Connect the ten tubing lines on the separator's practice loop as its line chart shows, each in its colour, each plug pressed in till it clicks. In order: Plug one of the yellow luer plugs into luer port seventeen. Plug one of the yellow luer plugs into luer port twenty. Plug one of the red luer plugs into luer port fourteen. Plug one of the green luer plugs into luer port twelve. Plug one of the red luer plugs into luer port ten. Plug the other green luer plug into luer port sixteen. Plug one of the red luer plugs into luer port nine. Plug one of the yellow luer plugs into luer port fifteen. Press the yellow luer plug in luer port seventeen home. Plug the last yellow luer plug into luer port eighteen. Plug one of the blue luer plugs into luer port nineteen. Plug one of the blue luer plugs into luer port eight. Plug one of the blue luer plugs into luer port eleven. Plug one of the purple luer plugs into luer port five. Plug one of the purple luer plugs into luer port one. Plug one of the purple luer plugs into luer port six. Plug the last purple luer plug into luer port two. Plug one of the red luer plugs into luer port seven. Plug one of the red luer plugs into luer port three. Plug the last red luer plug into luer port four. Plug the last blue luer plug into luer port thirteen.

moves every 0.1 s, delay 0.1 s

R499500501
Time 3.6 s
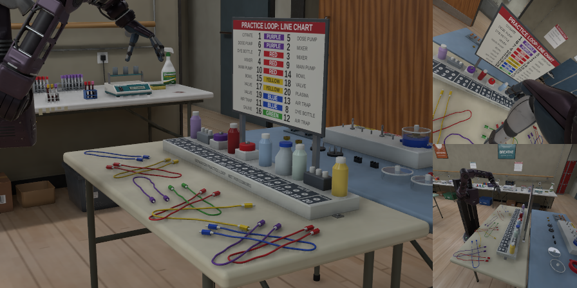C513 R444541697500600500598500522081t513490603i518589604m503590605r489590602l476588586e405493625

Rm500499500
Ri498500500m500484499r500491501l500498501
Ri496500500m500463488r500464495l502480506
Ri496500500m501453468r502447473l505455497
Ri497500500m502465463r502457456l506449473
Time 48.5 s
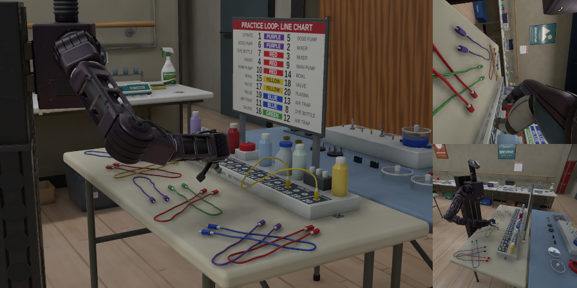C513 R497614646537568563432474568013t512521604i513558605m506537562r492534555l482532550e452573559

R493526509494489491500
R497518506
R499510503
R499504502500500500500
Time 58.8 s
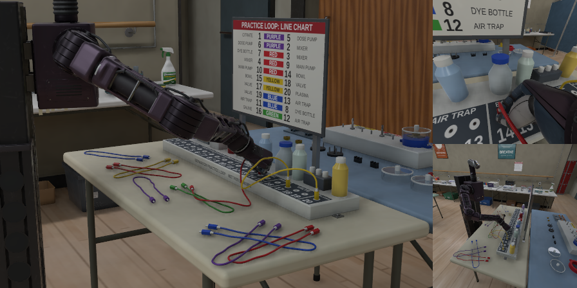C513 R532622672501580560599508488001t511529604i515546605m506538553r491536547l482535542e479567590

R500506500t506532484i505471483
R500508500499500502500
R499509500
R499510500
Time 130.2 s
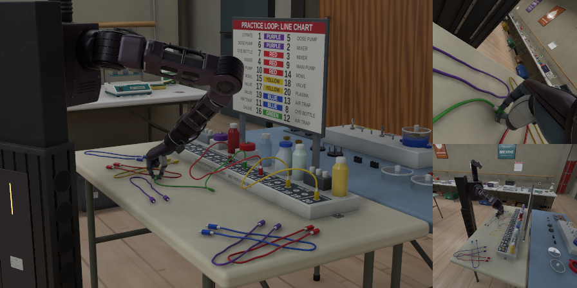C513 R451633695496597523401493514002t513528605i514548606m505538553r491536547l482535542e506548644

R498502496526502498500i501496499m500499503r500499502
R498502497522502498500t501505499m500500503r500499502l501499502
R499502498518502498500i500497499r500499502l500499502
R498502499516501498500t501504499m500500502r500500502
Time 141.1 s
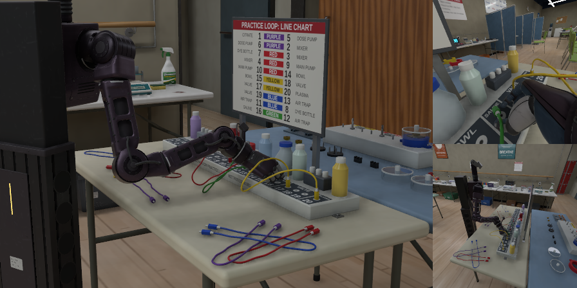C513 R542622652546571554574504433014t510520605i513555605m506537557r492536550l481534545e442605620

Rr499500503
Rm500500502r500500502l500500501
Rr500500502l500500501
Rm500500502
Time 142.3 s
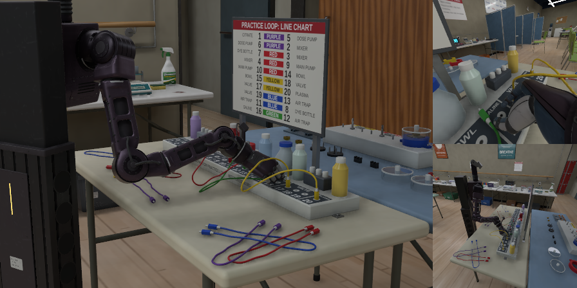C513 R542622652546571554574504433012t512522605i513556605m506537562r492534555l482533550e442605620

hold
hold
hold
hold
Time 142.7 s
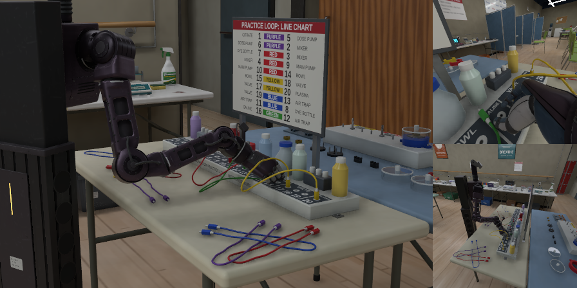C513 R542622652546571554574504433012t512522605i513556605m506537562r492534555l482533550e442605620

hold
Rt501499500i500501500
hold
Rt500499500
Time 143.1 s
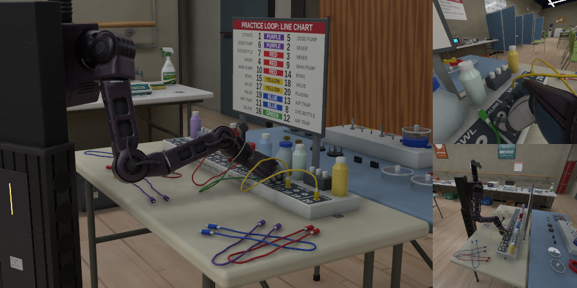C513 R542622652546571554574504433012t512522605i513556605m506537562r492534555l482533550e442605620

hold
R499499501
R497495499
R494490495
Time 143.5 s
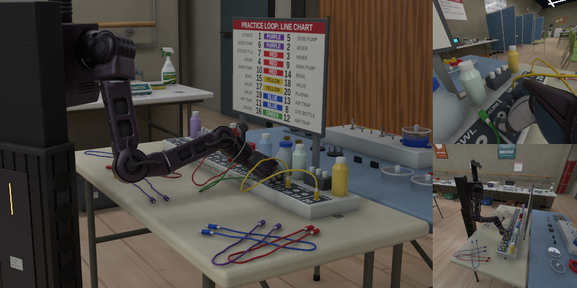C513 R542622652546571554574504433014t513521605i513557605m506537562r492534555l482533550e442605620

R488478488e495495483
R481467481e492492476
R475459478e489490472
R472458477e488490473
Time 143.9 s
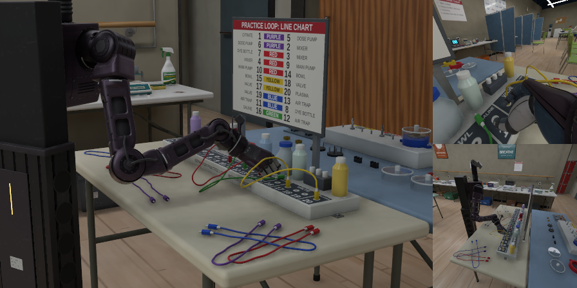C513 R538614648546571553574503432014t513521605i513557605m506537562r492534555l482533550e440603615

R474463481e489491477
R478471487e491492483
R485481492e494494489
R492490496e497497494
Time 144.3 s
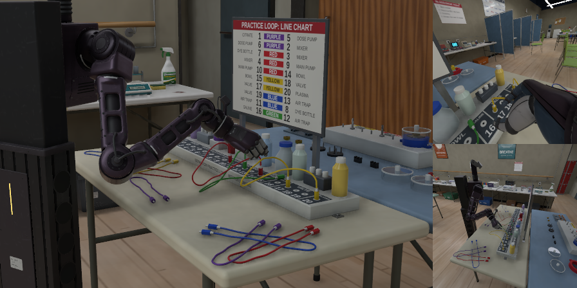C513 R528599640546571553574503432014t513521605i513557605m506537562r492534555l482533550e436600606

R497497499e499499497
hold
hold
hold
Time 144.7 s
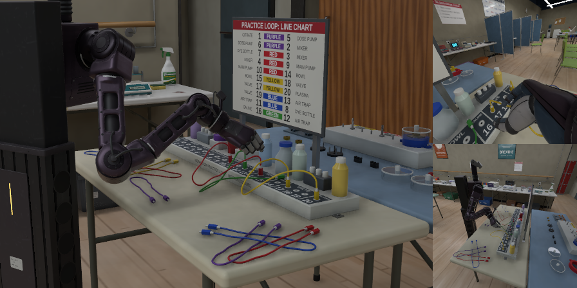C513 R526597639546571554574504433014t513521605i513557605m506537562r492534555l482533550e435599604

hold
hold
hold
R500499502
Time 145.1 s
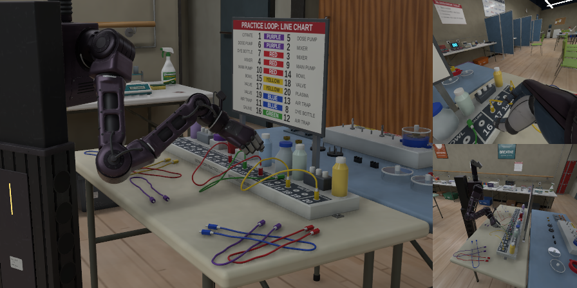C513 R526597639546571554574503433014t513521605i513557605m506537562r492534555l482533550e435599604

R502498503499500499500
R510495507497497497500
R517494511494494495500
R521494513491490494500
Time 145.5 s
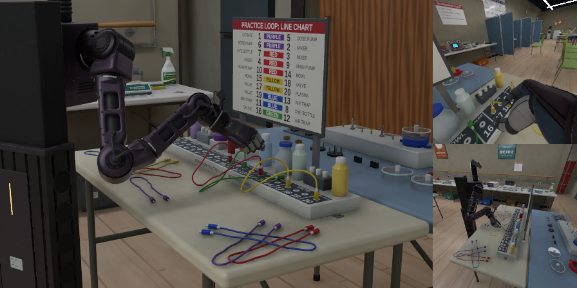C513 R527596640546571553575501433014t513521605i513557605m506537562r492534555l482533550e437599604

R519496512491489493500
R513497509493492494500
R506498505496495496500
R502499503498498498500
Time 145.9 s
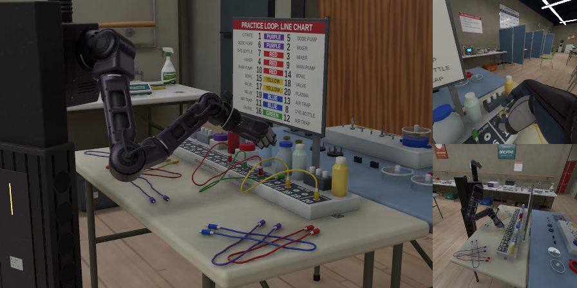C513 R535595644545573551582488444014t513521605i513557605m506537562r492534555l482533550e443597602

hold
hold
hold
R499499501 B501503496
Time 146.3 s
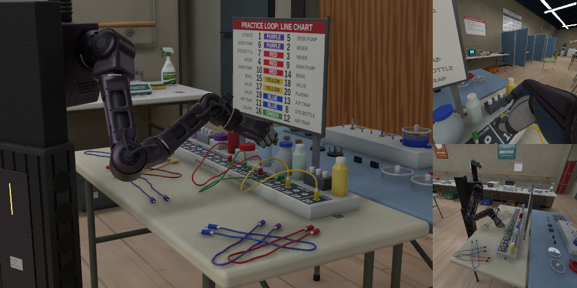C513 R535595644546573550583486446014t513521605i513557605m506537562r492534555l482533550e444597602

B506513482
B512526464
B518537448
B522544439
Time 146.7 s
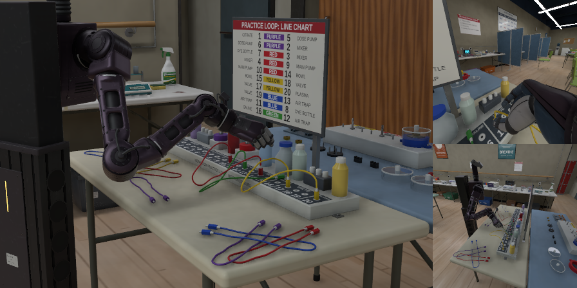C513 R531595640549573547579486440014t513521605i513557605m506537562r492534555l482533550e438597604

B523545436
B520540444
B515531456
B508518474
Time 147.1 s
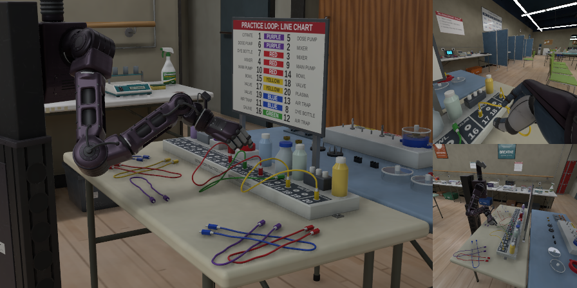C513 R517594634557573538568486428014t513521605i513557605m506537562r492534555l482533550e420597613

hold
hold
hold
hold
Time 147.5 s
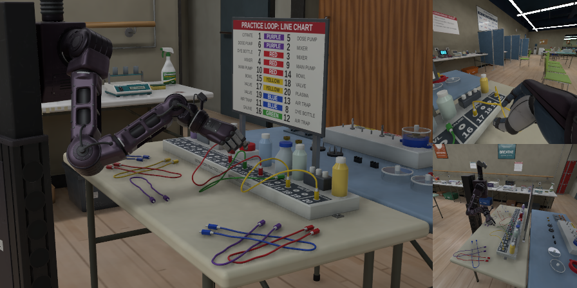C513 R515595631557573537565486426014t513521605i513557605m506537562r492534555l482533550e416597615

hold
hold
hold
hold
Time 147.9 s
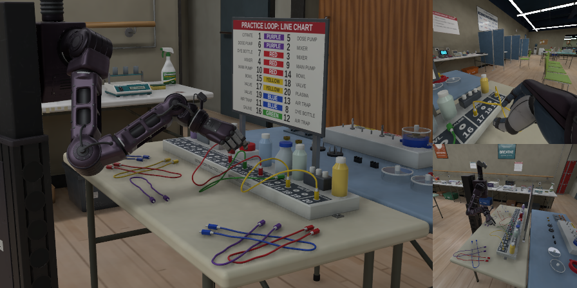C513 R515594632558573537565486426014t513521605i513557605m506537562r492534555l482533550e416597615

R503498505
R506497510499499499500
R510495515492493495500
R511493516485487491500
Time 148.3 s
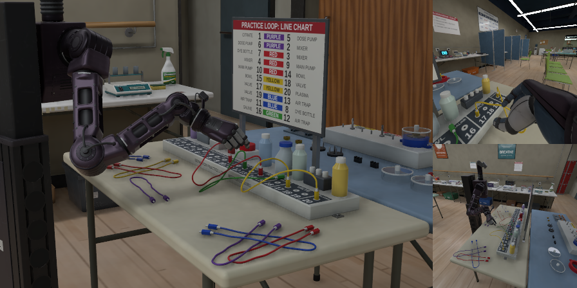C513 R516594634558573537566484427014t513521605i513557605m506537562r492534555l482533550e417597616

R510491516480483488500
R508492515478482488500
R508494515476482487500e501487482
R508496515476483487500e502487483
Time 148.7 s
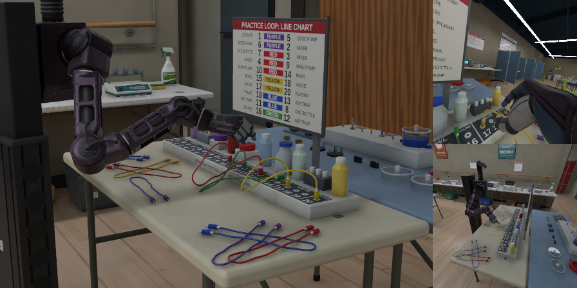C513 R521591639561573530576456451014t513521605i513557605m506537562r492534555l482533550e418594612

R508499515476483487500
R508501514476483488500
R508503514476483488500
R508504514476483488500
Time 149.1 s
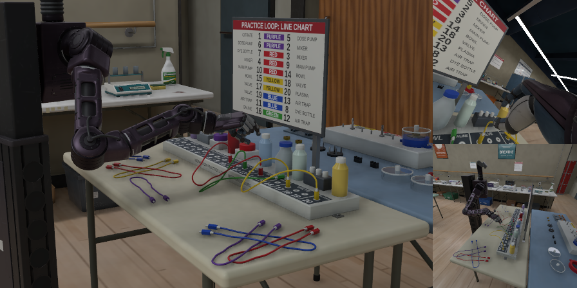C513 R524590645568570521573433488014t513521605i513557605m506537562r492534555l482533550e419590606

R508506514476482489500
R507508513476482490500
R507509512476482491500
R507509512475481491500
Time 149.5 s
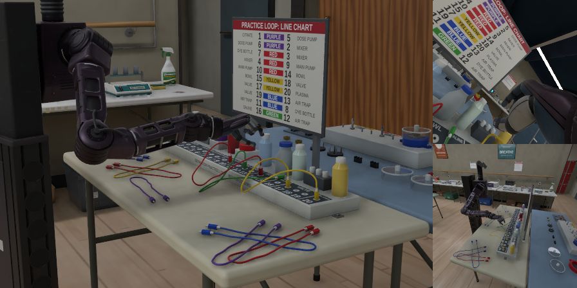C513 R528593649574565516560425528014t513521605i513557605m506537562r492534555l482533550e423585601

R507509511475481491500
R506510510476480492500
R506512510476480493500
R506512510476480493500
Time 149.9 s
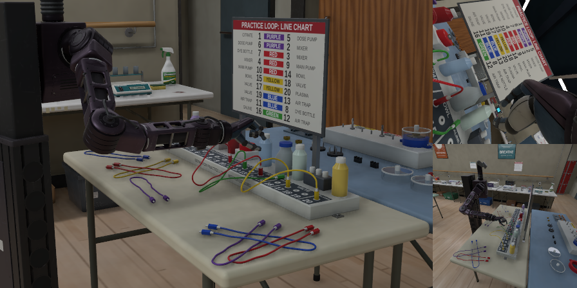C513 R530597653578561514539435566014t513521605i513557605m506537562r492534555l482533550e431577596

R506513509477480494500
R506513509476479495500
R506515509476478496500
R506517509475479497500
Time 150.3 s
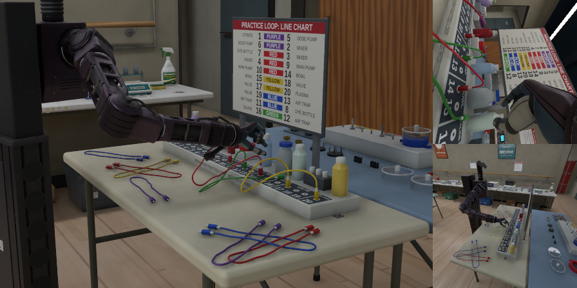C513 R533602657579559517512459590014t513521605i513557605m506537562r492534555l482533550e442567594

R506519508476480497500
R506521508477482498500
R507522507482486499500
R507521505488491499500
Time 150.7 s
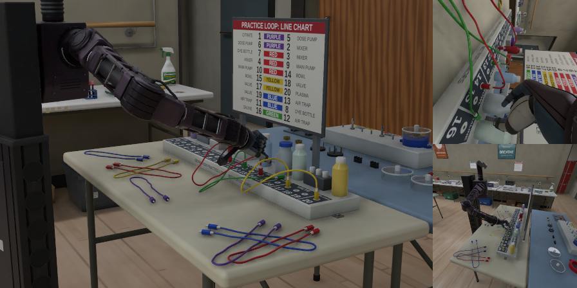C513 R536611660576562518485490598014t513521605i513557605m506537562r492534555l482533550e455556596

R504516503494496500500
R501509502
hold
R499500501500500500500
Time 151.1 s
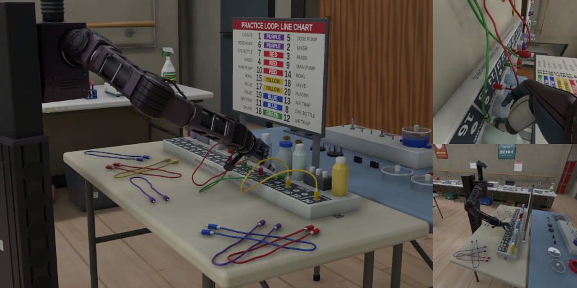C513 R537616661576563518480497598014t513521605i513557605m506537562r492534555l482533550e460556600

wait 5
R499499500
hold
hold
hold
R504501501
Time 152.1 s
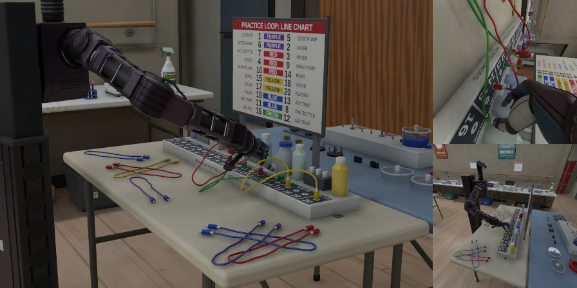C513 R537616661576563518480497598014t513521605i513557605m506537562r492534555l482533550e460556600

R510504501
R516507501
R517511502
R513515502500501500500
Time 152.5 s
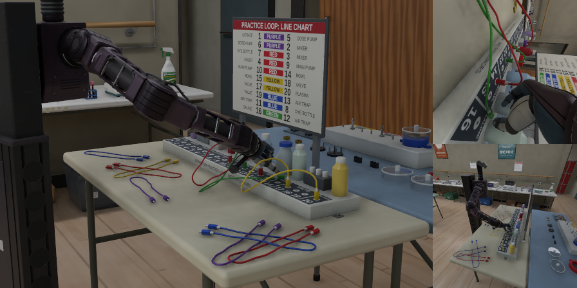C513 R542618661576563518479497598014t513521605i513557605m506537562r492534555l482533550e462559603

R506517502
R501514501
R500508501
hold
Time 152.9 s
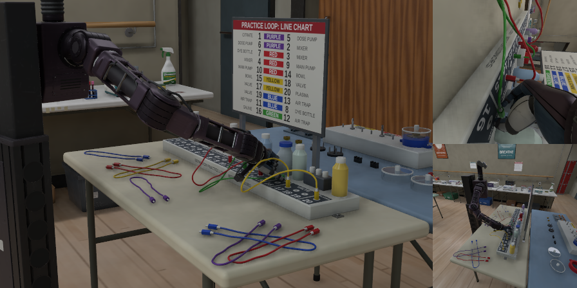C513 R545624661576563517480497598013t511521604i513557605m506537562r492534555l482533550e463565608

R499503500t502500500
Ri500501500
Rt503500500
R499502501
Rt504500500
hold
Rt503505500i500496500
Rt502505500
hold
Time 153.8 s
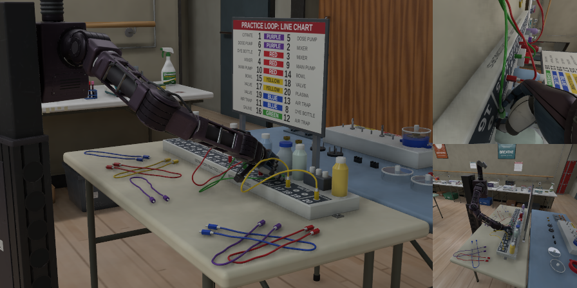C513 R544624661576563517480497598013t510521604i512557605m506537562r492534555l482533550e463566608

Rt502505500i501495500
Rt502504500i501494500
Rt502504500i501494500
Rt502505500i501492499
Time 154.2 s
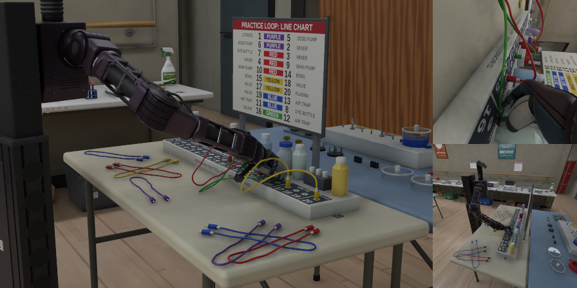C513 R544624661576563517480497598008t511526604i512555606m506537562r492534555l482533550e463566608

Ri501491499
Rt501505500i501491499
Rt501501500i501493499
Rt502508497i502488496m500500499r500500499
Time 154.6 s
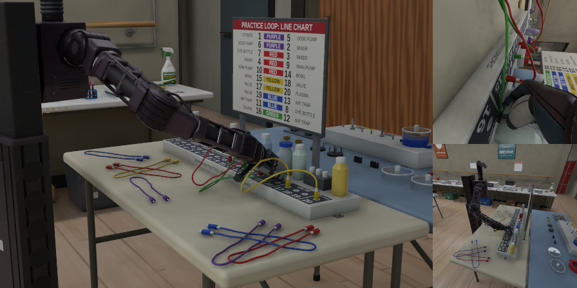C513 R544624661576563518480497598003t511529605i513552607m506537562r492534555l482533550e463566608

Rt503516494i504481492m500500497r500500498l500500498
Rt503521491i504476489r500500497
Rt502519492m500500497l501500498
Ri503476489m500500497r500500498l501501498
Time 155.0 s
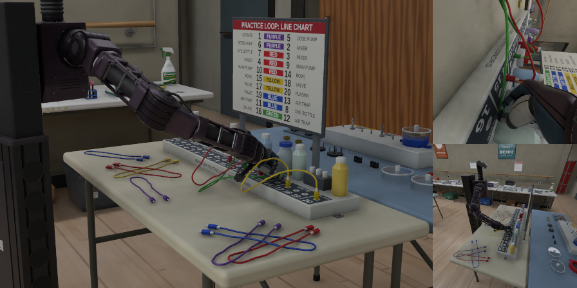C513 R545624662576562518480496598000t513532604i515551606m506537560r492534554l482533548e463566609

Rr500500498
Rm500500497r500500498l500500498
hold
Rm500500498r500500498l500500498
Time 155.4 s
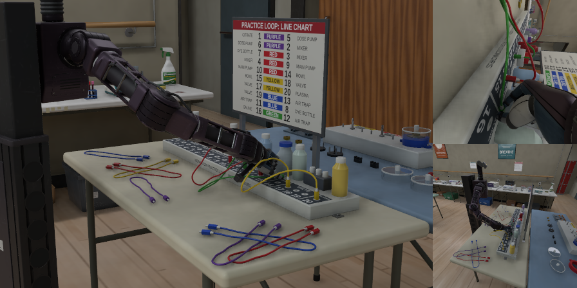C513 R544624662576563518480496598000t512532604i513551606m506537556r492534551l482533546e463566609

R499503499m500500498r500500498
R496501497
R491498494
R481489490m500501498r500501499l500501499
R473480487e482478472
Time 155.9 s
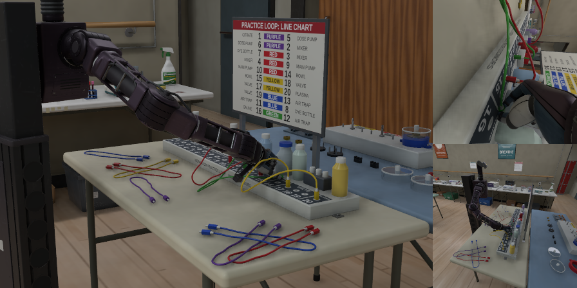C513 R543624660576563517480497598000t512532604i513550606m506537554r492533549l482533544e462565607

R468471487500499501500t503516493i504479491e481472470
R469467488502498502500t503518492i504477490r499501499l500501499
R470461490508498505500
R472456491515498508500t502519492e468492478
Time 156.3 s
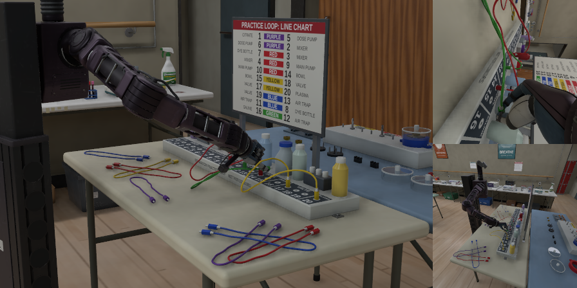C513 R532614655575564518480496598000t512531604i513550606m506538552r492534548l482535543e455555596

R475455492522501508500r500501499e459515484
R479457494528504505500
R481461496531509502500
R484463499531512501500
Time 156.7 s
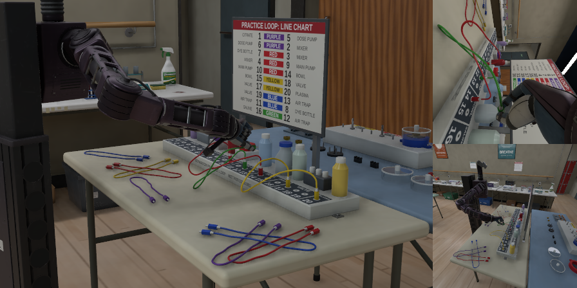C513 R522598652569563535482468593000t512531604i515550606m506538552r491536547l482535543e440557589

R485464500529516501500
R486465501528518502500
R487467500527519505500
R489469500527519508500
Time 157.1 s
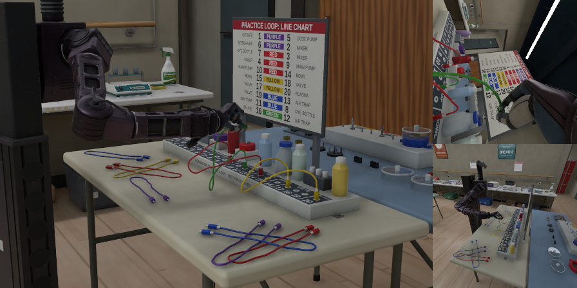C513 R516583652576550542500435576000t512531604i515550606m506538552r492536547l482535543e424568589

R492474500527518511500
R495479499527516512500
R498485499527514514500t503513496i501484494r500501500
R502491498525513516500t503508498i500489496
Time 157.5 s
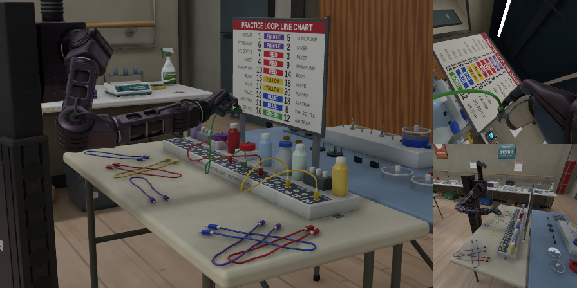C513 R513572651579546540527414544000t512531604i515550606m506538552r492536547l482535543e414575593

R505498498525512518500
R508504498524512519500t503510497i502490497
R512511498523512521500
R515518498522513522500
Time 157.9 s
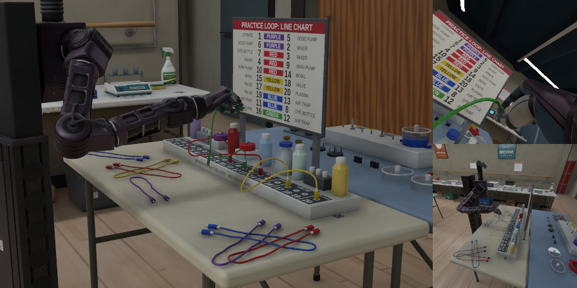C513 R514571650575550543552415508002t513529605i513549606m506538552r492536547l482535543e412580596

R518526498519513523500t501513496i501488496
R521532498517514524500t502515495i502486495
R524537498514514524500t502517494i503484494
R526542498513514524500t502519492i503482492
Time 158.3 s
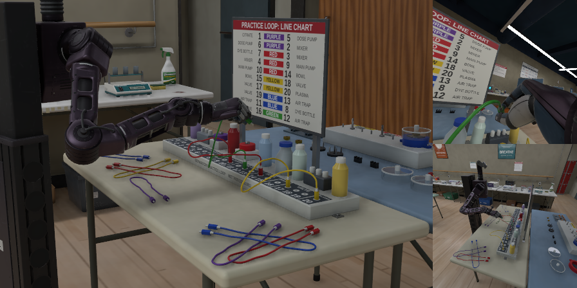C513 R521581648566560546574437475002t513530605i513549606m506538552r492536547l482535543e419585601

R526544498511515524500t503520492i503480491
R525543499510516524500t503521491i503479490e532509520
R524543500511518522500e531510524
R523541501512517519500
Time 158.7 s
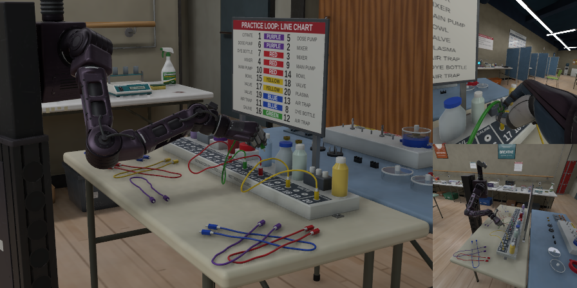C513 R531599647553572545582470451001t512530604i513549606m506538552r492536547l482535543e430590609

R519538502510514513500
R515531503507509508500
R509520503
R504510502
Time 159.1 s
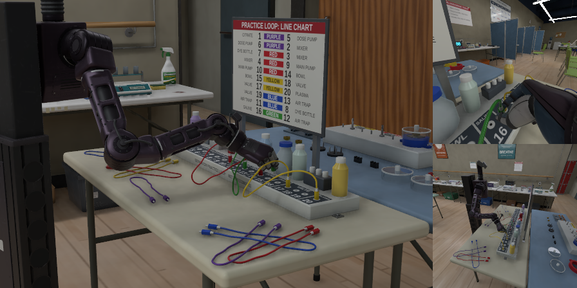C513 R539614648547575546575494434001t512530604i513549606m506538552r492536547l482535543e438594619

Rt502518493i503481492
R500500501t501512496i502487495
Rt501509497i500489496
hold
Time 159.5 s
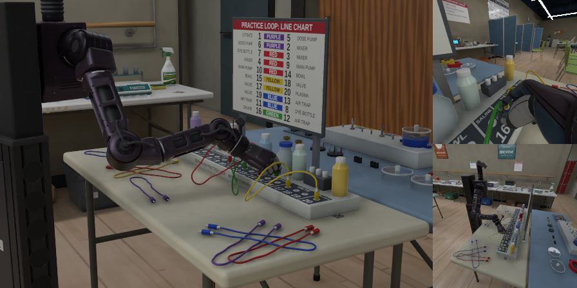C513 R540616648547575546574495433000t511531604i517549606m506538552r492536547l482535543e439595620

R499500501500501500500t503510497
hold
hold
hold
